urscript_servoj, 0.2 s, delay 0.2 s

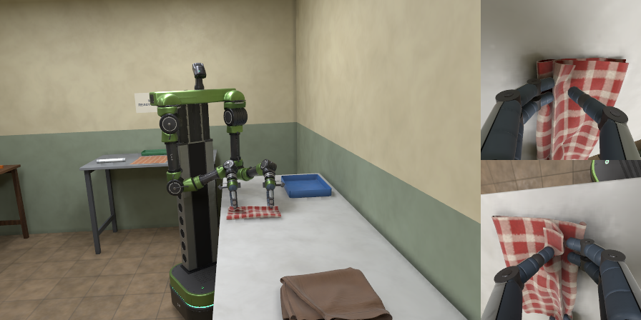R joints -58 -6 118 -57 -99 -108, 372 1 33, 26 -11 -96, -83 48 -28, 17, tips 0 -18 146, 12 16 147, -12 16 146. L joints 4 -9 121 34 -66 142, 496 168 33, 23 -16 -96, 80 -54 28, 18, tips 0 19 146, 12 -17 147, -12 -17 147. Torso joints 568. Base. Camera 1992 -1003 709, -82 53 -21, 55 83 -4
servoj([-1.0118, -0.1059, 2.0652, -0.9959, -1.7291, -1.8867]) # right
rq_move(220) # right
set_thumb([0.000, -0.018, 0.146]) # right
set_index([0.012, 0.016, 0.147]) # right
set_middle([-0.012, 0.016, 0.146]) # right
servoj([0.0626, -0.1622, 2.1200, 0.5848, -1.1600, 2.4789]) # left
rq_move(218) # left
set_thumb([0.000, 0.019, 0.146]) # left
set_index([0.012, -0.017, 0.147]) # left
set_middle([-0.012, -0.017, 0.147]) # left
set_torso([0.568])
set_base([0.000, 0.000, 0.0000])

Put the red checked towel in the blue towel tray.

servoj([-0.9841, -0.0935, 2.0919, -0.9420, -1.7508, -1.9253]) # right
rq_move(195) # right
set_thumb([0.000, -0.024, 0.145]) # right
set_index([0.012, 0.023, 0.147]) # right
set_middle([-0.012, 0.023, 0.147]) # right
servoj([0.0427, -0.1277, 2.1302, 0.5245, -1.2356, 2.5312]) # left
rq_move(195) # left
set_thumb([0.000, 0.024, 0.146]) # left
set_index([0.012, -0.023, 0.147]) # left
set_middle([-0.012, -0.023, 0.147]) # left
